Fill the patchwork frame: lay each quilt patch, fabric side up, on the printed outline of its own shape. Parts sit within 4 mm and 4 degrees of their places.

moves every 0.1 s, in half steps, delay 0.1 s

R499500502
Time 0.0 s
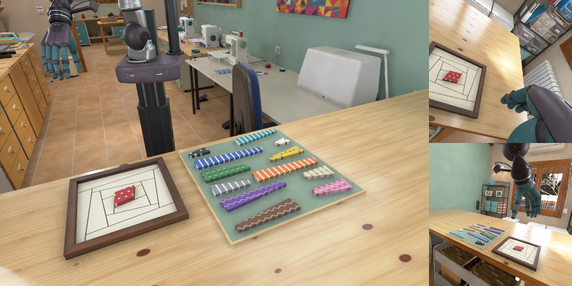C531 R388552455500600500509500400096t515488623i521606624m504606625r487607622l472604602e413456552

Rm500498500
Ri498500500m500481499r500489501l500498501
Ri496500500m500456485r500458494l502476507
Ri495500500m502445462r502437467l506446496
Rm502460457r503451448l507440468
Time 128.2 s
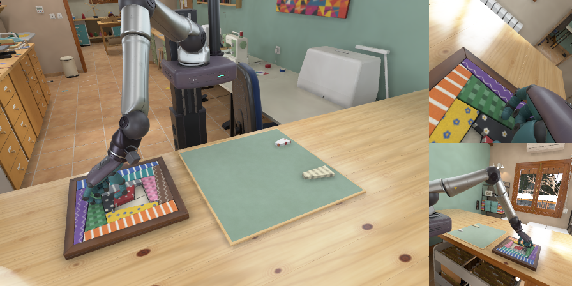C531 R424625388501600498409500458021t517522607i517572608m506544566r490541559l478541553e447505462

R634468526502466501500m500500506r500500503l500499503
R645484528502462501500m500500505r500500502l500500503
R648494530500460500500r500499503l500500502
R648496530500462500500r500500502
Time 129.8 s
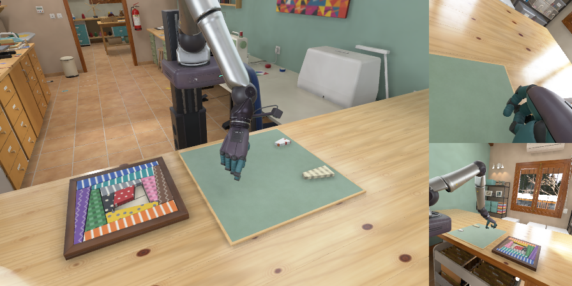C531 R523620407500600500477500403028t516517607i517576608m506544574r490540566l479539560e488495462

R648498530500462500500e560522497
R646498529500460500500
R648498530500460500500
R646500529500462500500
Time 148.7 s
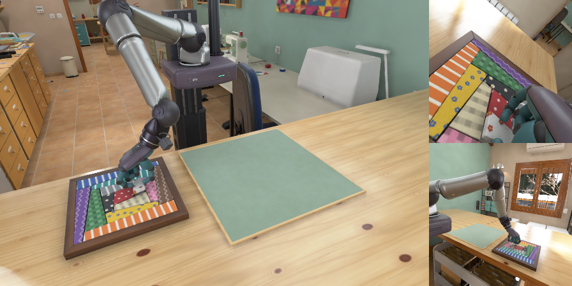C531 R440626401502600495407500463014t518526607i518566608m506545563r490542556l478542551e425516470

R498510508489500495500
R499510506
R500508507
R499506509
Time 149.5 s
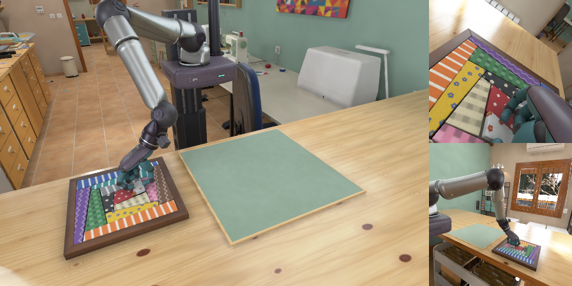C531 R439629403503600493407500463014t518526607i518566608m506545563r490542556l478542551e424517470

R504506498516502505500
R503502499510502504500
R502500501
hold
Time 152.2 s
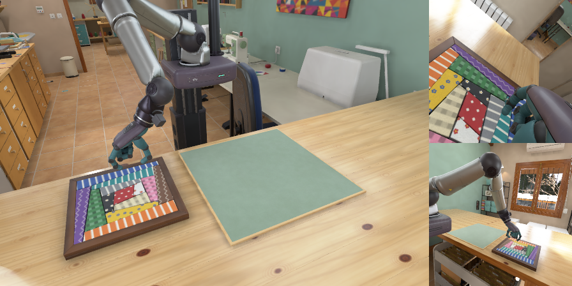C531 R436608411500600500407500464041t516510619i515587623m506543572r490540562l478540557e423498483

R461444598t501496503i500503501r500500502e484432594
R458462603r500500502l501500502e485440592
R470478575t499499500e492460566
R485490543t498499500
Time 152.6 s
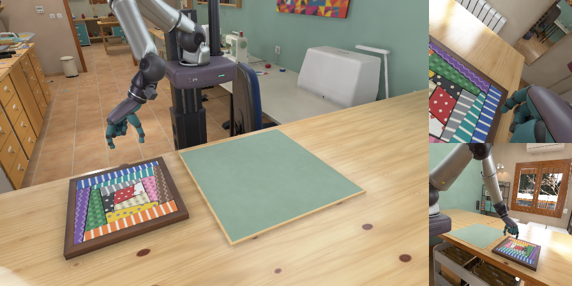C531 R429598427500600500407500464048t517504624i515591625m506543574r490540566l478540559e420487498

hold
hold
hold
hold
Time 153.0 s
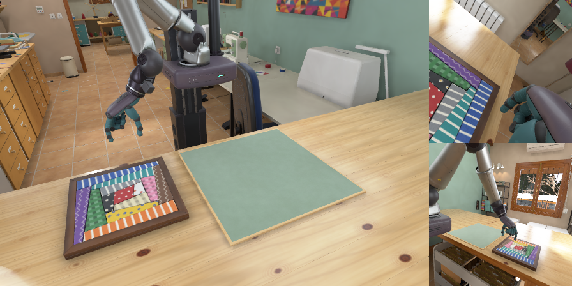C531 R428598430500600500407500464049t515503624i515591625m506543574r490540566l479540559e420487499

hold
hold
hold
hold
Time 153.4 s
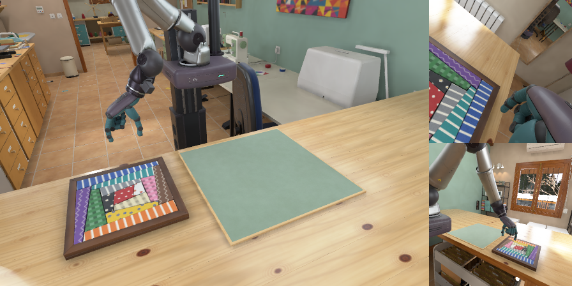C531 R428598430500600500407500464049t515503624i515591625m506543574r490540566l479540559e420487499

hold
hold
hold
hold
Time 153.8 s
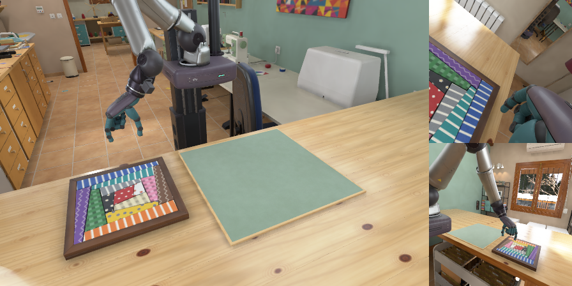C531 R428598430500600500407500464049t515503624i515591625m506543574r490540566l479540559e420487499

done
